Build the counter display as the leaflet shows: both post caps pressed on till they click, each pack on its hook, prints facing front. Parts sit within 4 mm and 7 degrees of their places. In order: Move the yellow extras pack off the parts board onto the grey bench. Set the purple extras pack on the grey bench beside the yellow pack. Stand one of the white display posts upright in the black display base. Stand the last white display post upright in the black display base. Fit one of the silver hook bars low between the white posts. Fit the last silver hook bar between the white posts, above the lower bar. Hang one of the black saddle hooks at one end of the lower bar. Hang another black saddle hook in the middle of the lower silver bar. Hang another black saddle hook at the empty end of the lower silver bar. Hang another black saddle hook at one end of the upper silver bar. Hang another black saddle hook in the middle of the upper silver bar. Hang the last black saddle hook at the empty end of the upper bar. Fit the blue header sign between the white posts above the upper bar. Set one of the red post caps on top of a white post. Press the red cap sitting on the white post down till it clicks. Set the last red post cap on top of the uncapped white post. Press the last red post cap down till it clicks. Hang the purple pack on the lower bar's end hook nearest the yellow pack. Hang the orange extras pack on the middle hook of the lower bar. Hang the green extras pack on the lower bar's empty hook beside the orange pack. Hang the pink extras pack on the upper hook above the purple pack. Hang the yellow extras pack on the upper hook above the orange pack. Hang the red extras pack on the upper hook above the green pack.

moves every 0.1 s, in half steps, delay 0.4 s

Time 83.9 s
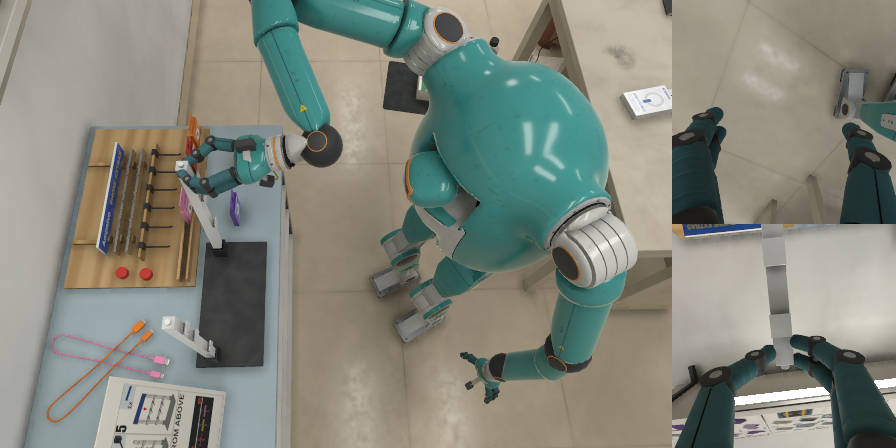C566 R442685356403523492507494400013t500484644i512514645m488515645e476654430 L622892292500600500454500589126t500575645i512426647m488426647e630759292

R498510498502500500500
R498510498502500498500
R498510498
R498510498
R498510498
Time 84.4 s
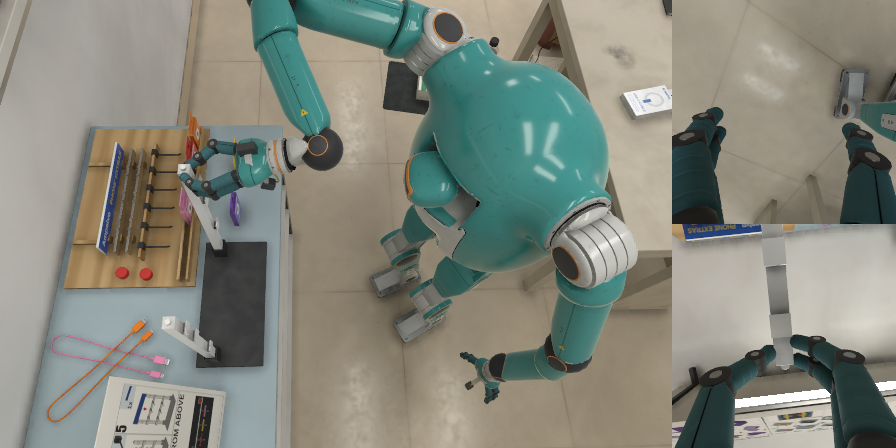C566 R442688355403523492507494400013t500484644i512514645m488515645e476656429 L622892292500600500454500589126t500575645i512426647m488426647e630759292

R498510498
R496510498502500498500
R496510498
R498508498
R498510498
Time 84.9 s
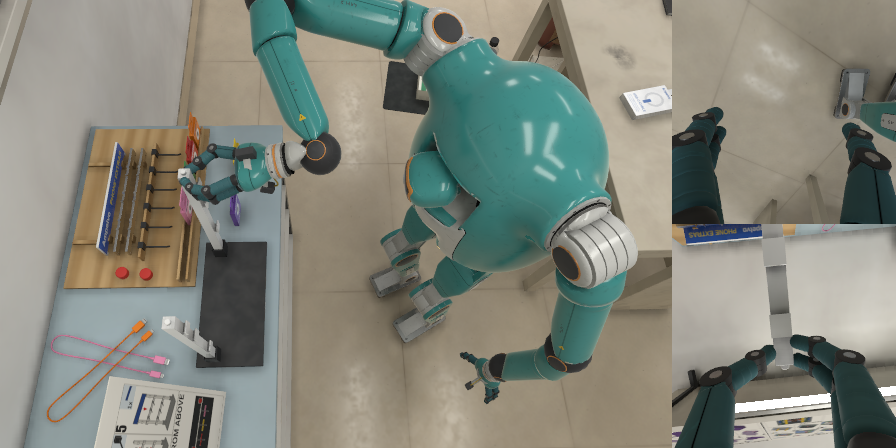C566 R442691355403524492507495400013t500484644i512514645m488515645e475657428 L622892292500600500454500589126t500575645i512426647m488426647e630759292

R498510498
R498510498502500498500
R498508496
R498508496
R498510498
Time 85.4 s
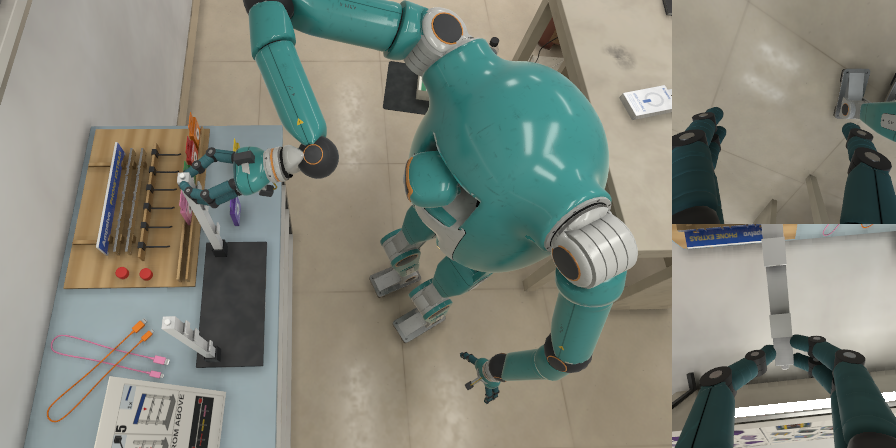C566 R441694354404525492507495400013t500484644i512514645m488515645e475659427 L622892292500600500454500589126t500575645i512426647m488426647e630759292

R498510498
R498508498
hold
R500504500502502498500
hold
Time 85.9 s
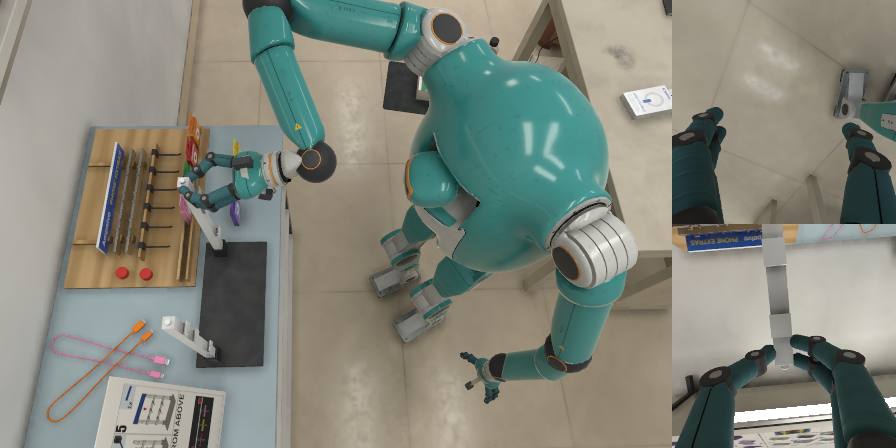C566 R440696354404526492507496400013t500484644i512514645m488515645e475660426 L622892292500600500454500589126t500575645i512426647m488426647e630759292

R500504500500500500500
hold
hold
R500500500
hold
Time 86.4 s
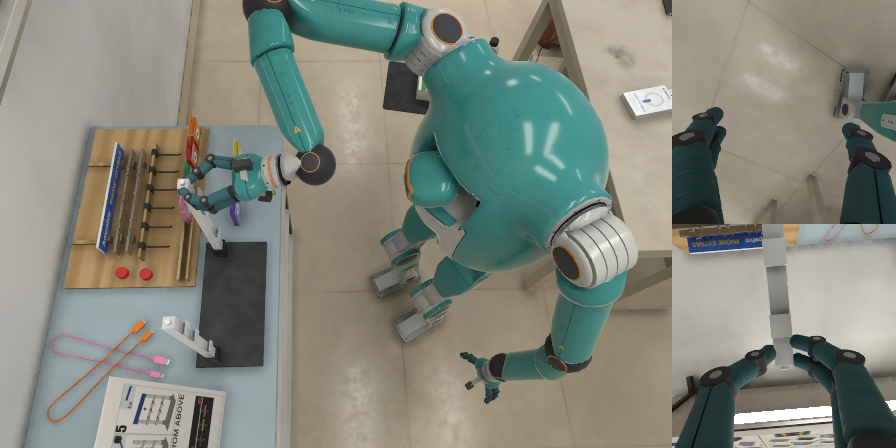C566 R440697353404527493506497400013t500484644i512514645m488515645e475660426 L622892292500600500454500589126t500575645i512426647m488426647e630759292

hold
hold
R500500500
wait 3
Rt500525488i500478490m500477489
Rt500512495i500490496m500489495
Rt500499500i500501500m500501500
Rt500498500i500502500m500502500
Rt500498500i500503500m500503500
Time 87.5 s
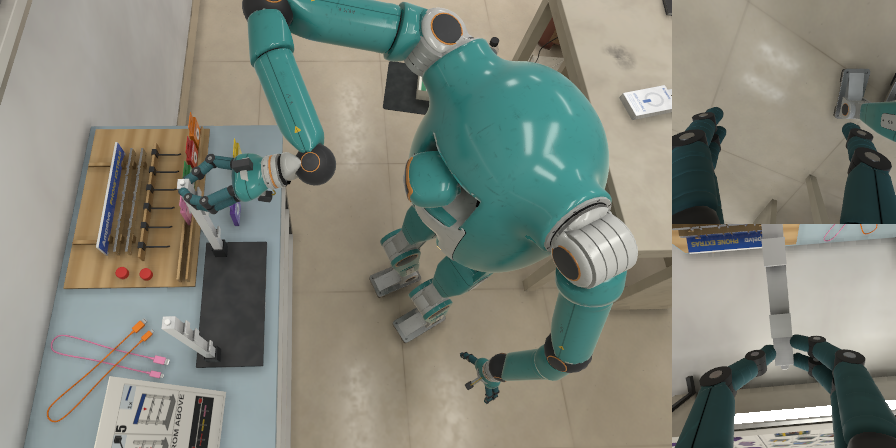C566 R440697353404526493506496400013t500484644i512514645m488515645e474660426 L622892292500600500454500589126t500575645i512426647m488426647e630759292

Rt500497500i500503500m500503500
Rt500495500i500506500m500505500
Ri500506501m500505501
Rt500496501
hold
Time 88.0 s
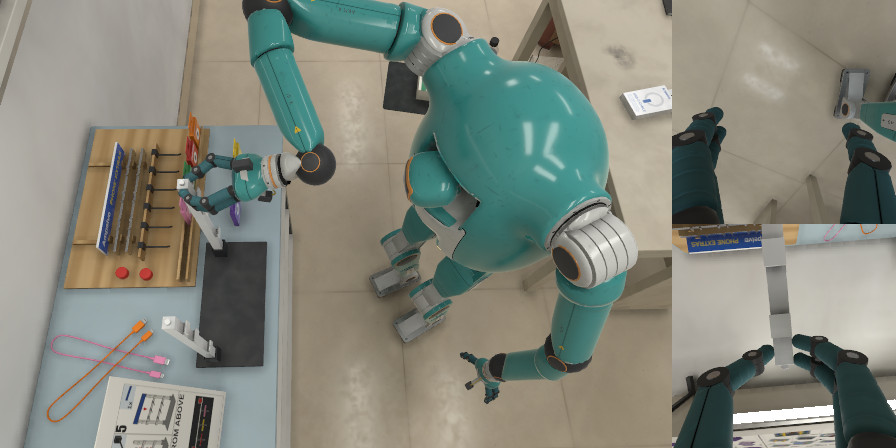C566 R440697353404526493506496400020t500481645i512517646m488518645e474660426 L622892292500600500454500589126t500575645i512426647m488426647e630759292

hold
Ri500501500m500501500
hold
hold
hold
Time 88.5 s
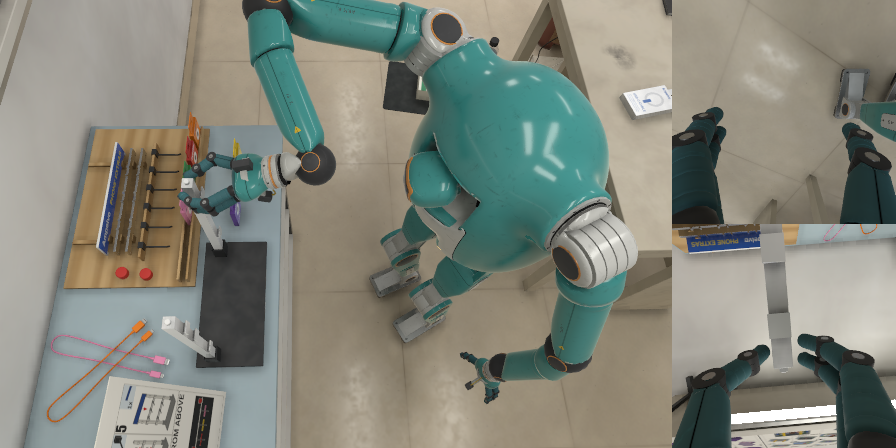C566 R440697353404526493506496400031t500475646i512523646m488523646e474660426 L622892292500600500454500589126t500575645i512426647m488426647e630759292

R524482502t500505500i500494500m500495500
R543468507502496498500i500490500m500490500
R530484524511484487500t500505500i500494500
R503512544522472474500t500505500i500495500m500495500
R484532555528464470500t500505500i500497500m500497500
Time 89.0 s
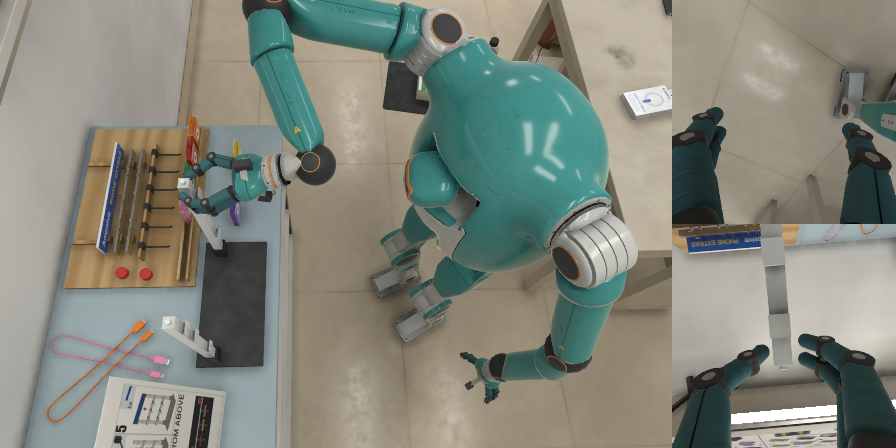C566 R442696354404526493506496400030t500476646i512523646m488523646e475660426 L622892292500600500454500589126t500575645i512426647m488426647e630759292

R472544558530460468500t500503499i500498499
R468548554530460468500t500509496i500492497m500492497
R468546554530460466500t500503499i500498499m500498499
R468548554530460466500t500508498i500495499m500495498
R466548554530458468500t500510497i500493498m500493498
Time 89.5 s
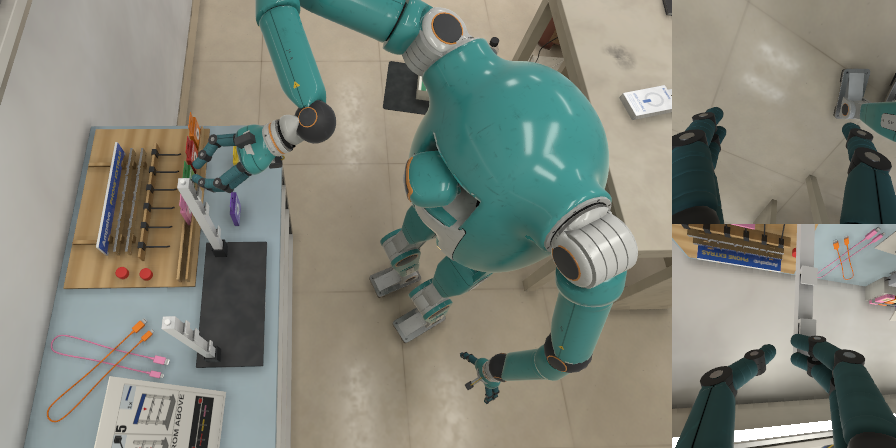C566 R443700364416549477533512406014t500484645i512515646m488514646e480656450 L622892292500600500454500589126t500575645i512426647m488426647e630759292

R467546552530458468500t500496502i500503502m500503502
R467546552530458468500t500494503i500504502
R467548548530460468500e493502490
R467552542530460468500
R466554532530460468500
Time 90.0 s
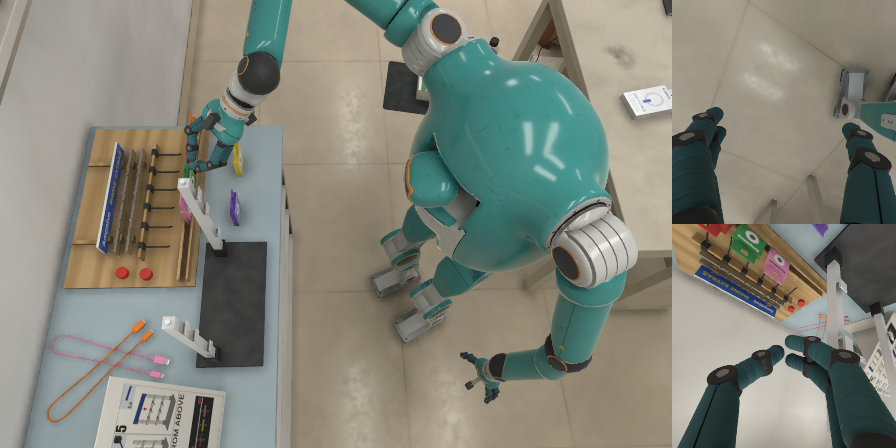C566 R434713379446578469569520431000t500494642i512508644m488507644e488656468 L622892292500600500454500589126t500575645i512426647m488426647e630759292

R466560526532458468500t500499500
R465560518530458468500
R467562512528460468500
R470556504526466474500
R476544500521474481500
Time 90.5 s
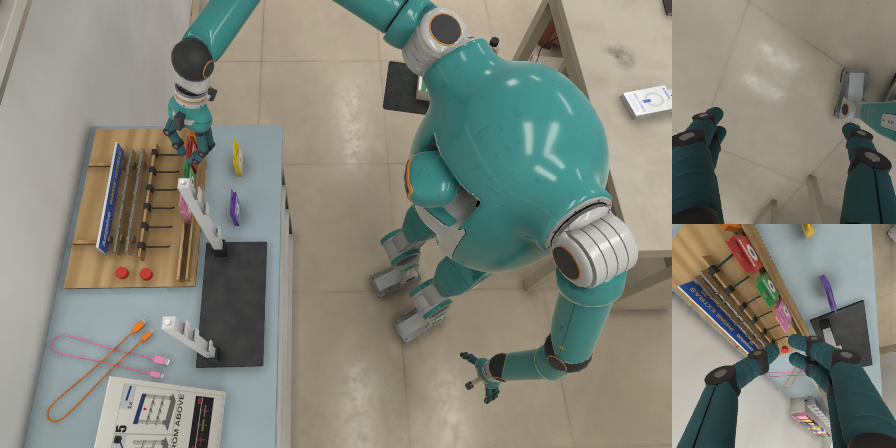C566 R426728390483597481594510466010t500486646i512513646m488513647e482660459 L622892292500600500454500589126t500575645i512426647m488426647e630759292

R486526499511486489500
hold
hold
hold
hold
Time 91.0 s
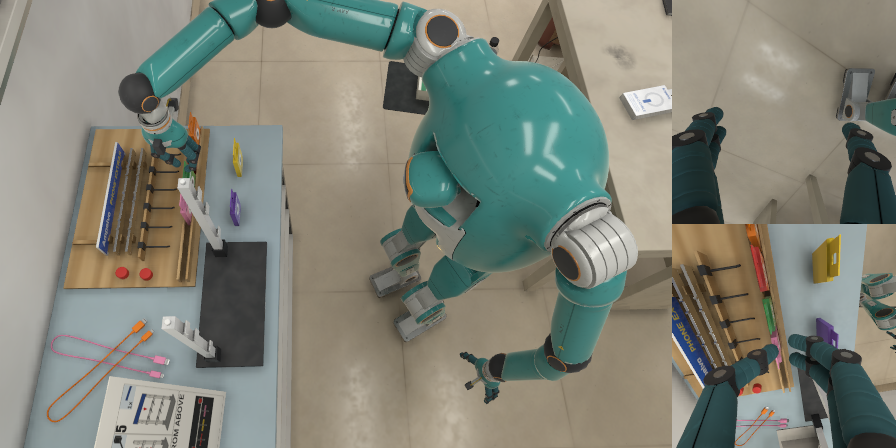C566 R419741391508600499599492494010t500485646i512513646m488513647e473671437 L622892292500600500454500589126t500575645i512426647m488426647e630759292

B504496502
B510489505
B517482508
B524476511
B529471513
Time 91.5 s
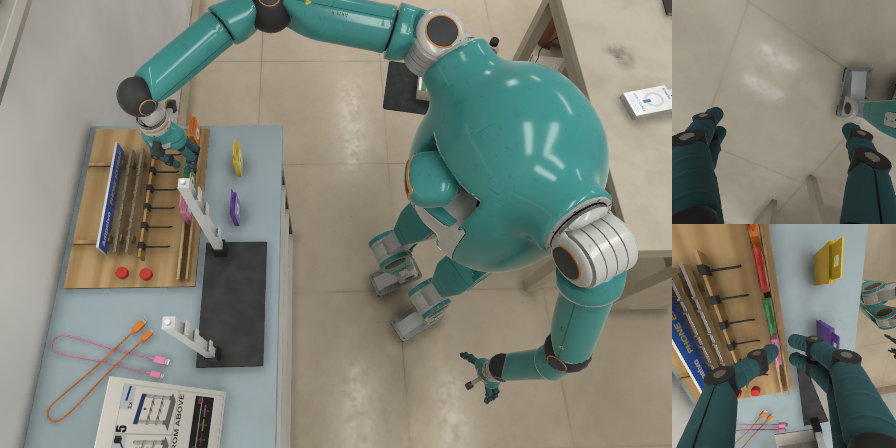C566 R419741391507600499600493494010t500485646i512513646m488513647e472671437 L622892293500600500454500589126t500575645i512426647m488426647e629759292

B531469514
B530469515
B529470514
B526472513
B522477510
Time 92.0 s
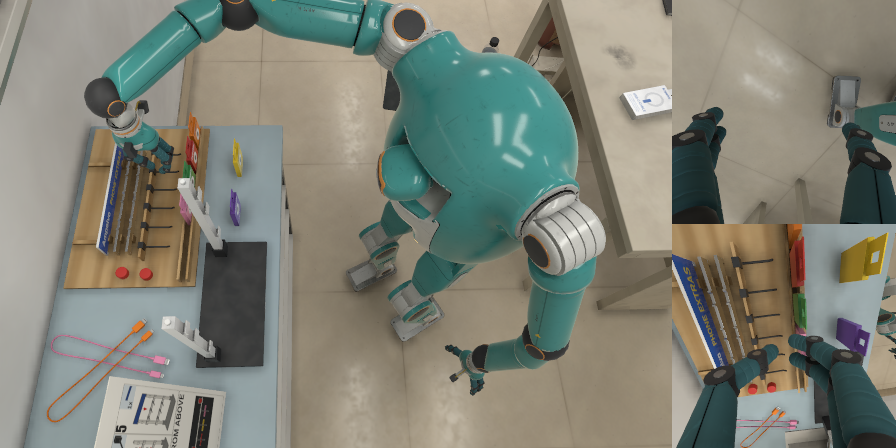C566 R400741390507600500600493498010t500485646i512513646m488513647e452671438 L607892300500600500450500587126t500575645i512426647m488426647e615759300

B516484508
B509491504
hold
hold
hold
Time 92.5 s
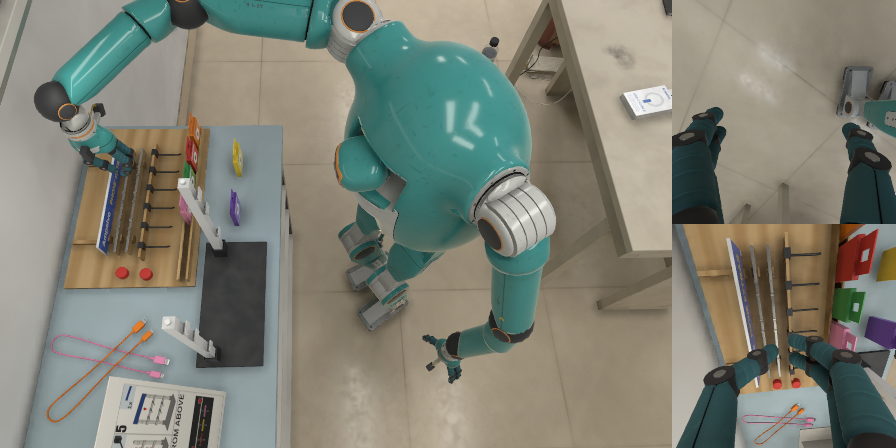C566 R381742389508600500600492502010t500485646i512513646m488513647e432671439 L592892307501600500447500585126t500575645i512426647m488426647e600759308

hold
hold
hold
hold
E502500
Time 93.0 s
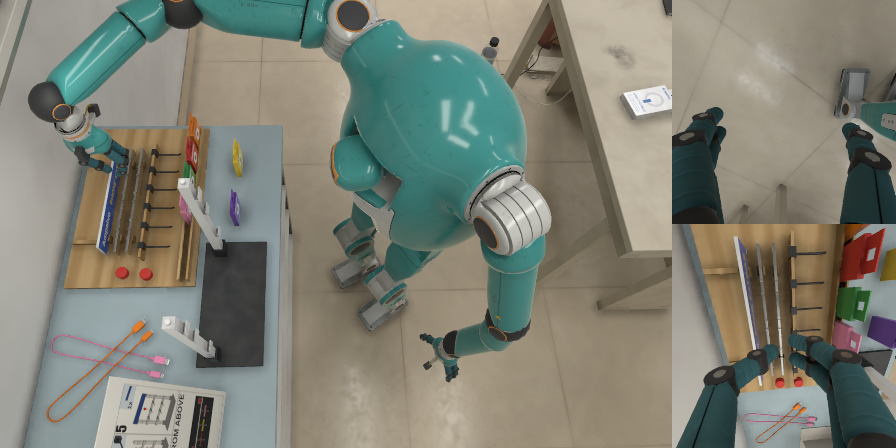C566 R381741388507600500600493502010t500485646i512513646m488513647e431671439 L592892308500600500446500584126t500575645i512426647m488426647e600759308

E517498
E544494
E573491
E588490
E582491
E556493
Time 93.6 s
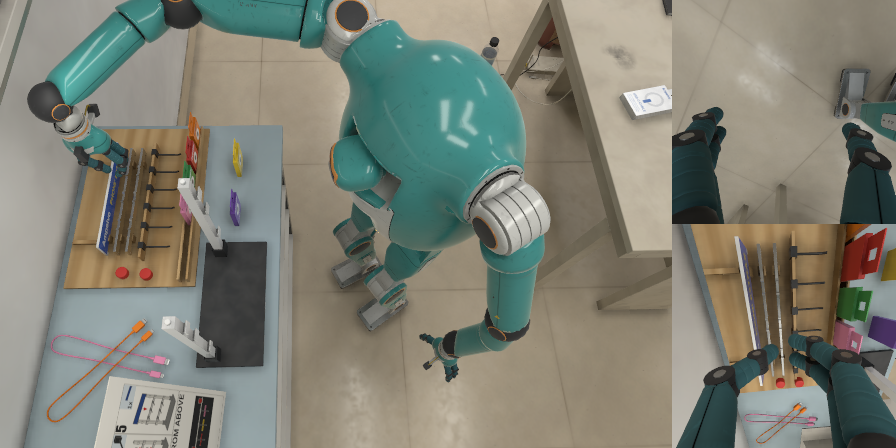C566 R381741388507600500600493502010t500485646i512513646m488513647e431671439 L592892308500600500446500584126t500575645i512426647m488426647e599759308

hold
hold
hold
hold
hold
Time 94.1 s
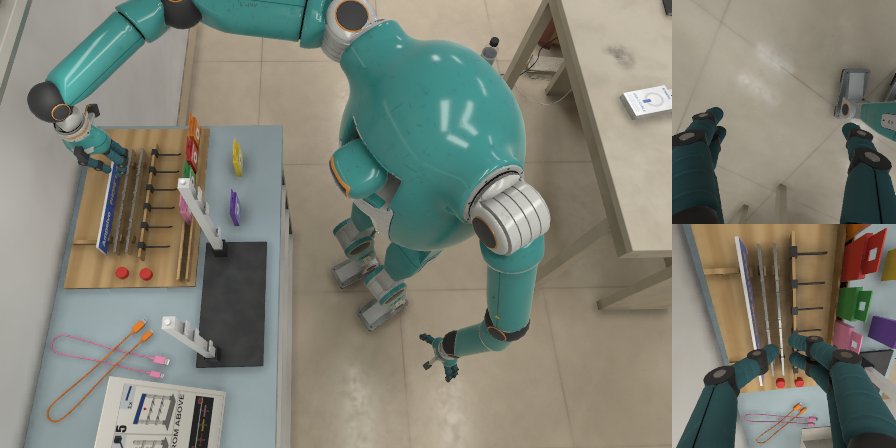C566 R381741388507600500600493502010t500485646i512513646m488513647e431671439 L592892308500600500446500584126t500575645i512426647m488426647e599759308

hold
R501526498
R499556497
R499582497
R499588497500498500500
R501582498
R501564498e500530487
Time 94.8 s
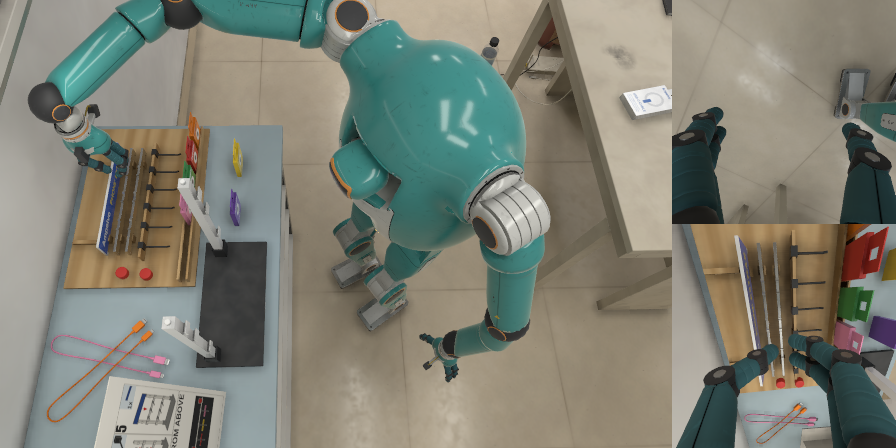C566 R381745388507600500600493502010t500485646i512513646m488513647e430674438 L592892308500600500446500584126t500575645i512426647m488426647e599759308

R500536500
R500512500
hold
R500500500
hold
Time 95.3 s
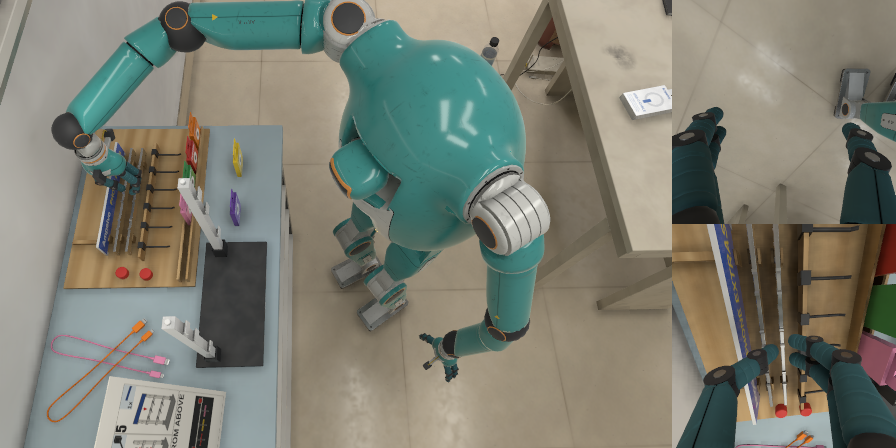C566 R381765388508600500600492503010t500485646i512513646m488513647e430684435 L592892308500600500446500584126t500575645i512426647m488426647e599759308

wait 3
Re499482493
Re500472487
R499498497e502472483
Re502476483
Re502476483
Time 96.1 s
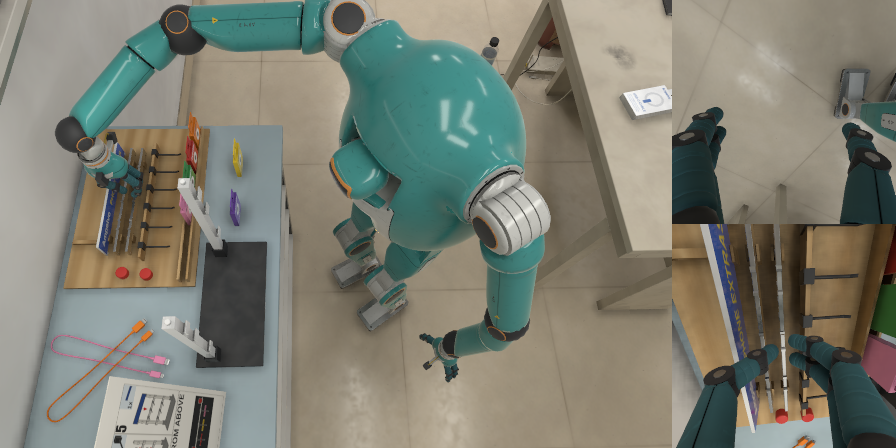C566 R381766388508600500600492503010t500485646i512513646m488513647e430683434 L592892308500600500447500584126t500575645i512426647m488426647e599759308

Re503478481
Re503478481
R498498499499500502500
hold
Re503496495
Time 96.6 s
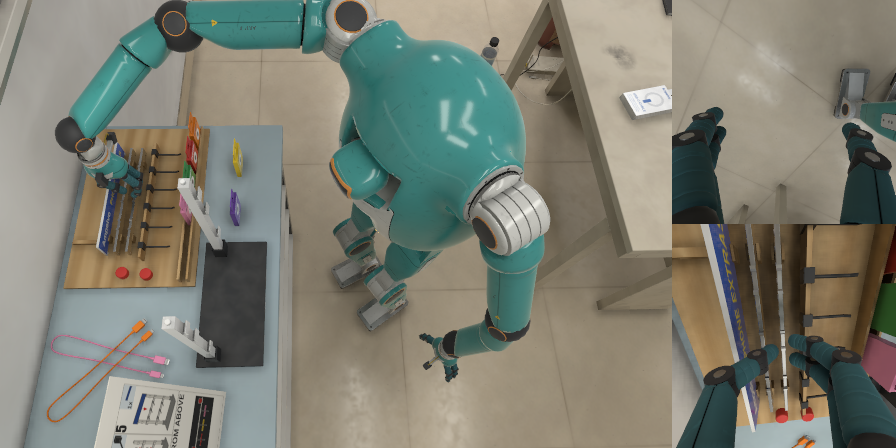C566 R381766388508600500600492503010t500485646i512513646m488513647e430676429 L592892308500600500447500584126t500575645i512426647m488426647e600759308

hold
hold
hold
R501518498
R501534498e496532498
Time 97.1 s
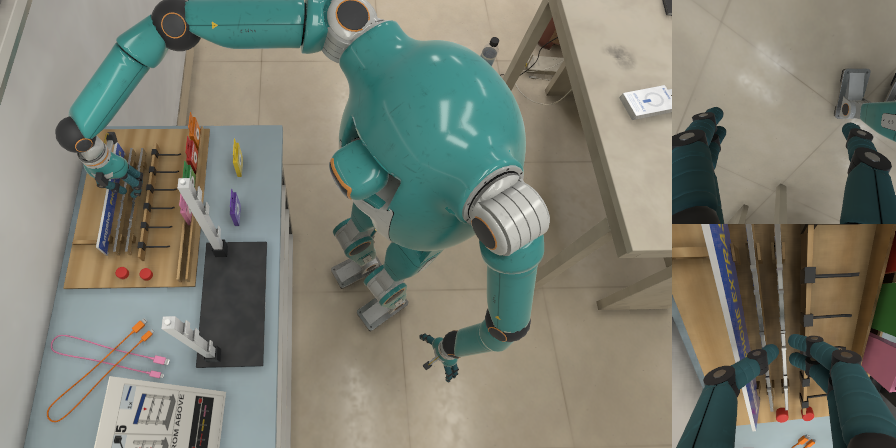C566 R381766388507600500600493503010t500485646i512513646m488513647e431673427 L592892308500600500446500584126t500575645i512426647m488426647e599759308

R503538499501502498500e496536498
R500528500
R500522500
R500516500
R500512500
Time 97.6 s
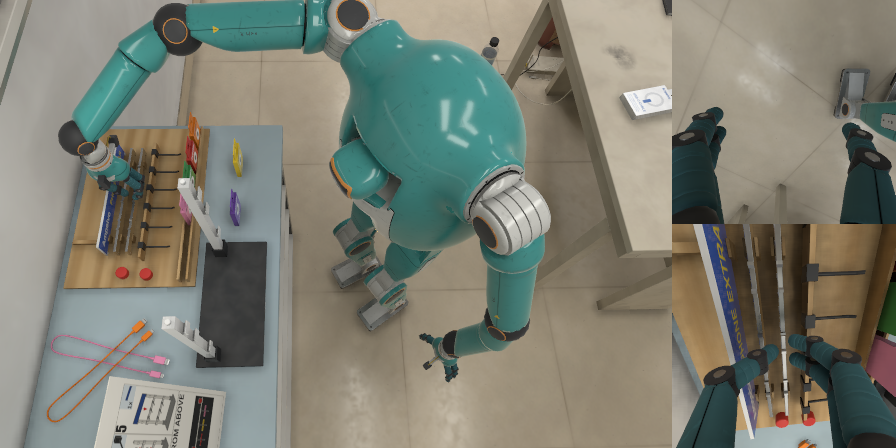C566 R381771387507600500600493503010t500485646i512513646m488513647e430679427 L592892308500600500446500584126t500575645i512426647m488426647e599759308

hold
hold
hold
Rt500503501i500495500m500495500
hold
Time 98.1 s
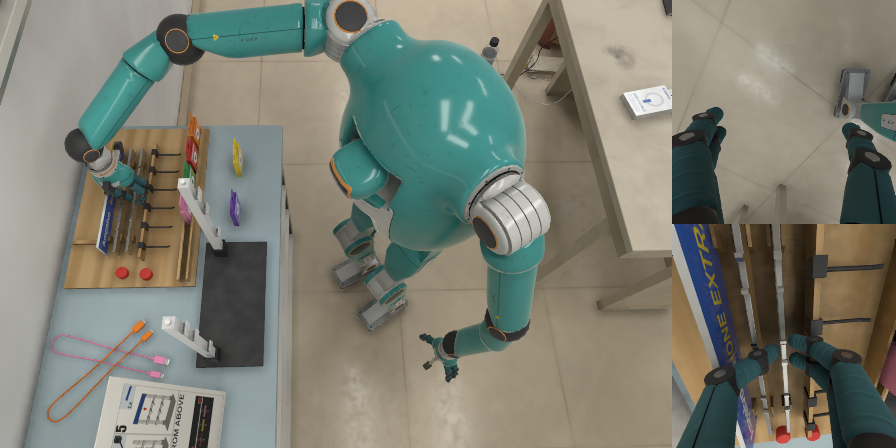C566 R381775387508600500600492502008t500487645i512513646m488513647e430682426 L592892308500600500446500584126t500575645i512426647m488426647e599759308

Rt500504501i500495500m500494500
Rt500501500i500499500m500499500
Rt500512494i500491496m500490496
Rt500524485i500481490m500481489
Rt500532478i500474485m500474484
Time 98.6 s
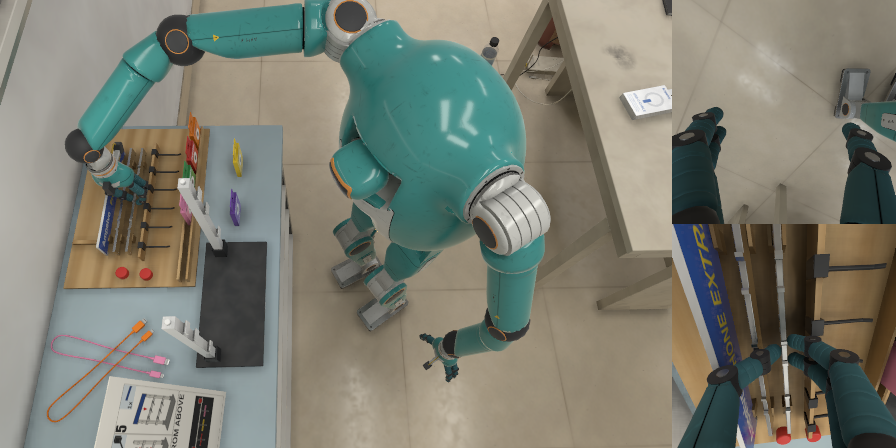C566 R381775387508600500600492502004t500489646i512510647m488510647e430682426 L592892308500600500446500584126t500575645i512426647m488426647e599759308

Rt500530479i500475486m500475485
Rt500530480m500474486
Rt500529481
hold
hold
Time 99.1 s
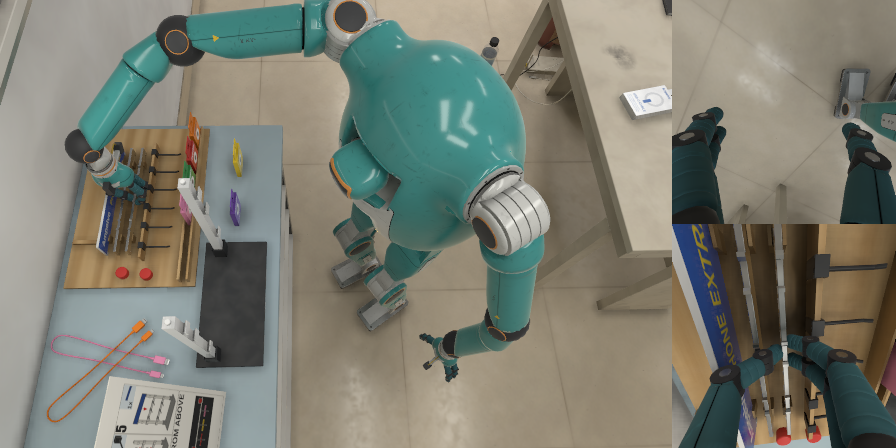C566 R381776387508600500600492502000t500492644i512509646m488509646e430682426 L592892308500600500446500584126t500575645i512426647m488426647e599759308

R500484500
R500468500502498501500
R499456502501498503500
R499450502
R507430504e503444520
R523416507e509426531
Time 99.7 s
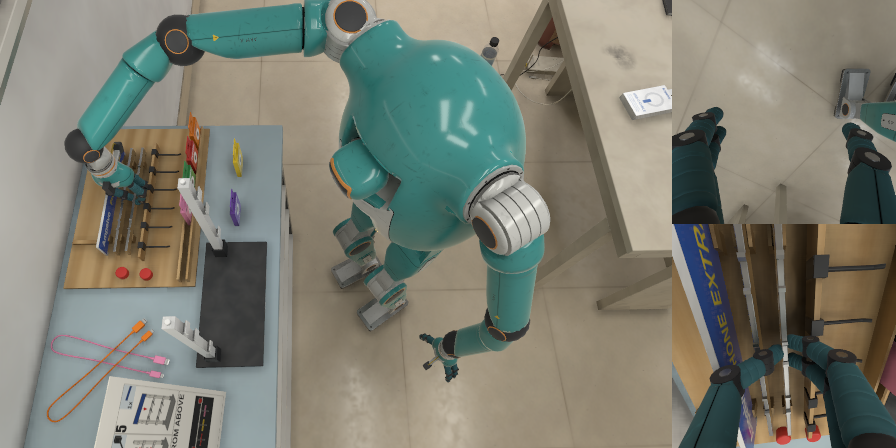C566 R381773387507600500600493503000t500492644i512509646m488509646e430679427 L592892308500600500447500584126t500575645i512426647m488426647e599759308

R553424520e515418555
R580444532e520428580
R594458539e523446591
R597462539e528454586
R596464536500500500500
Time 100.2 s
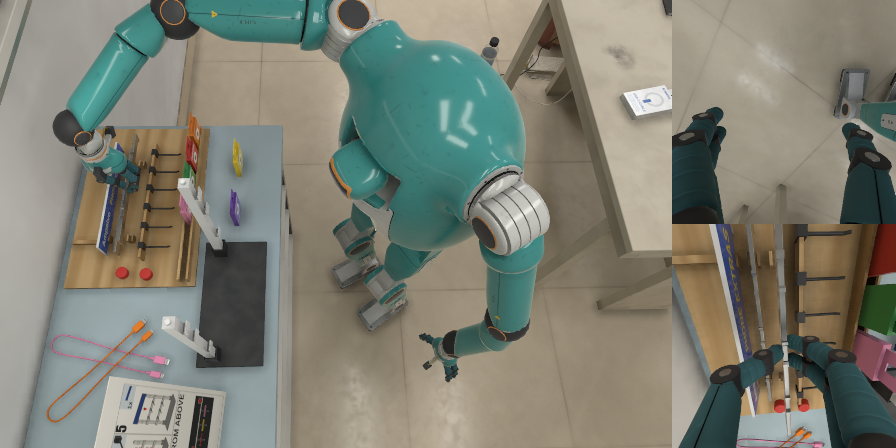C566 R384755389506600500600494503000t500492644i512509646m488509646e432663436 L592892308500600500446500584126t500575645i512426647m488426647e599759308

R600466538e534476583
R599464539
R597468539
R597476530
R595482513
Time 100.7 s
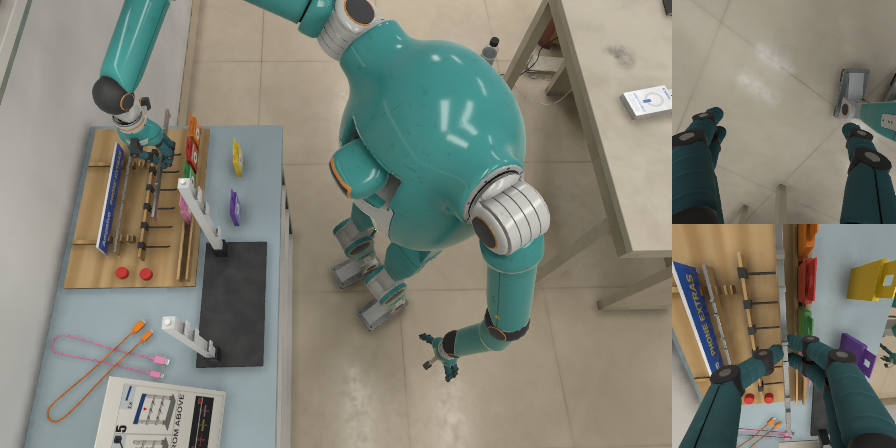C566 R410744399505600500600495503000t500492644i512509646m488509646e440651460 L592892308500600500446500584126t500575645i512426647m488426647e599759308

R584492471502500501500
R577498434e478474437
R572500413e471468407
R567498409e474472397
R566498410e480476393
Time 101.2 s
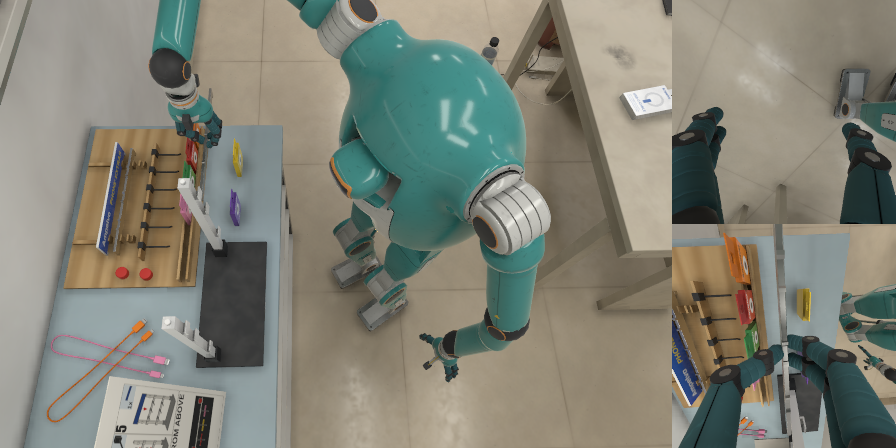C566 R436737406505600500600495503000t500492644i512509646m488509646e447648471 L592892308500600500447500584126t500575645i512426647m488426647e599759308

R565500412e489480391
R565500408e495486387
R557500406497500501500e505488390
R539502401
R515500395
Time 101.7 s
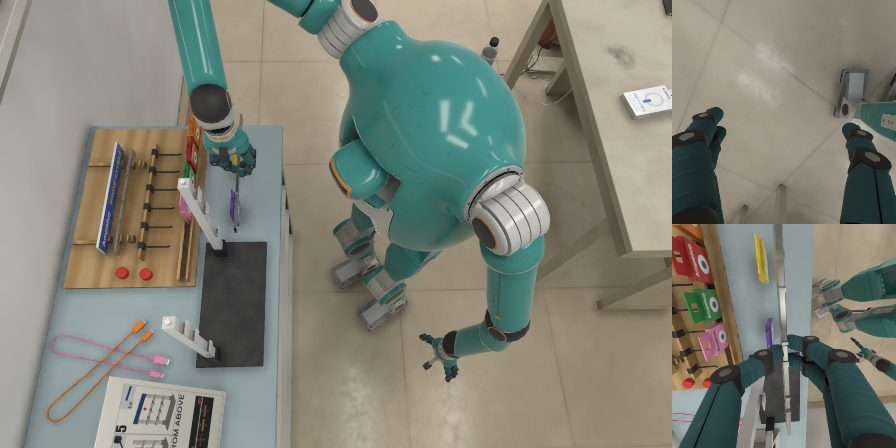C566 R456737383505600501600495503000t500492644i512509646m488509646e441641442 L592892308500600500447500584126t500575645i512426647m488426647e600759308

R488502395
R469504399500498500500e508528423
R457504399e511530427
R454502402
R451504407
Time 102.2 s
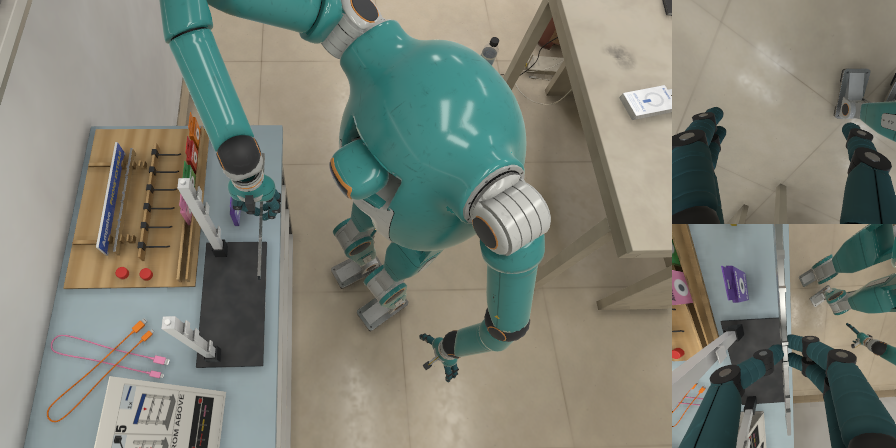C566 R466737355504600501600496503000t500492644i512509646m488509646e442642414 L592892308500600500446500584126t500575645i512426647m488426647e599759308

R447502415
R445502440t500528482i500474486m500474485e511530461
R449500472
R468498493
R489498499
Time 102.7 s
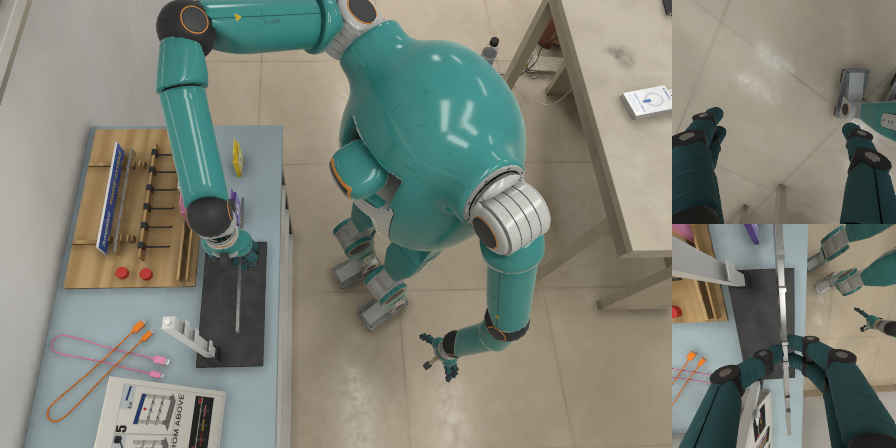C566 R454739328504600501600496504000t500492644i512509646m488509646e445654395 L592892308500600500446500584126t500575645i512426647m488426647e599759308

R498498499498500504500
hold
hold
R499500502
hold
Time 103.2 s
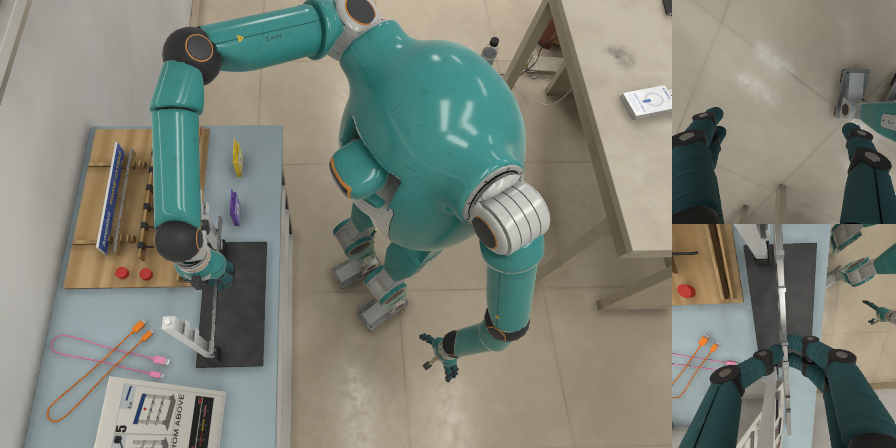C566 R445739322504600501600496504000t500492644i512509646m488509646e446656393 L592892308500600500446500584126t500575645i512426647m488426647e599759308

hold
R491502500500502496500
R481504502500502491500
R478506504500502491500
R479506505500500491500
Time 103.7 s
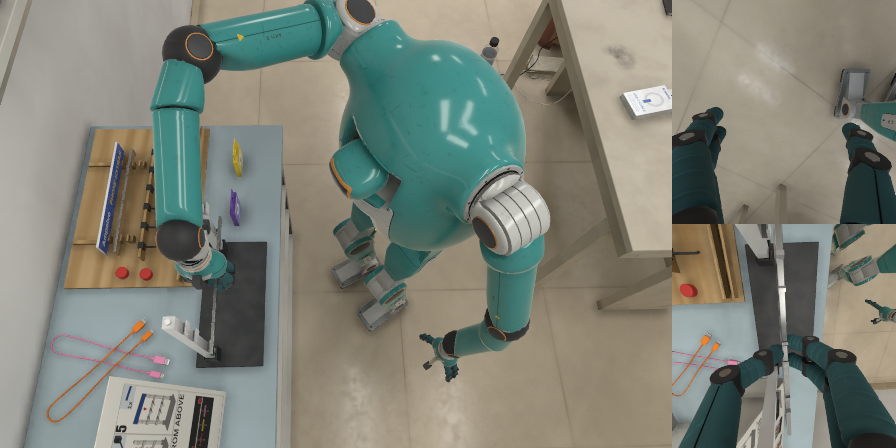C566 R445739322503600500600497504000t500492644i512509646m488509646e446656393 L592892308500600500446500584126t500575645i512426647m488426647e599759308

R488510501
R496516500
R500520500
R500520500
R500518500499500497500
